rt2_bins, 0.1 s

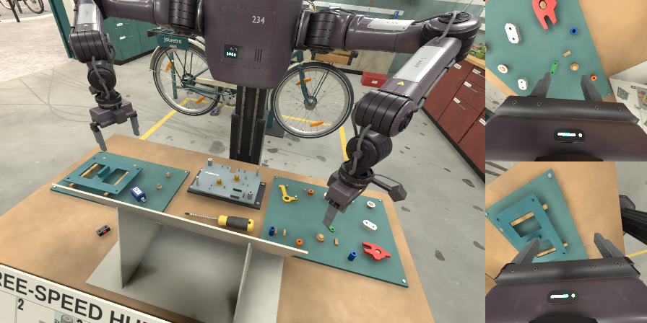R 349 -352 96, 0 0 -100, -94 34 1, 110. L 459 341 91, 0 0 -100, 82 -58 0, 60. Base. Camera 905 165 548, -78 -14 -61, -24 97 8

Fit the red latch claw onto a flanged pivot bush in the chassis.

0 128 128 128 128 128 128 0 132 147 128 129 128 132 117 128 128 128
